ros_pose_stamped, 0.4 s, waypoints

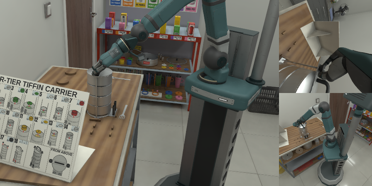R 501 -330 1146, 8 -67 -74, 99 12 0, 12, tips 15 28 125, 15 66 126, 6 43 74. Base. Camera 1325 459 1620, -74 -51 -45, -59 80 6
pose: {position: {x: 0.5011, y: -0.3297, z: 1.1460}, orientation: {x: 0.620, y: 0.698, z: -0.237, w: 0.270}}
gripper: {position: 0.0117}
thumb: {thumb_x: 0.0154, thumb_y: 0.0278, thumb_z: 0.1248}
index: {index_x: 0.0148, index_y: 0.0657, index_z: 0.1262}
middle: {middle_x: 0.0061, middle_y: 0.0434, middle_z: 0.0741}
base: {forward: 0.0000, left: 0.0000, turn_left: 0.000}

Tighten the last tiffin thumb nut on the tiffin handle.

pose: {position: {x: 0.5017, y: -0.3315, z: 1.1463}, orientation: {x: 0.707, y: 0.661, z: -0.178, w: 0.175}}
gripper: {position: 0.0000}
thumb: {thumb_x: 0.0164, thumb_y: 0.0469, thumb_z: 0.1184}
index: {index_x: 0.0179, index_y: 0.0439, index_z: 0.1186}
middle: {middle_x: 0.0061, middle_y: 0.0435, middle_z: 0.0696}
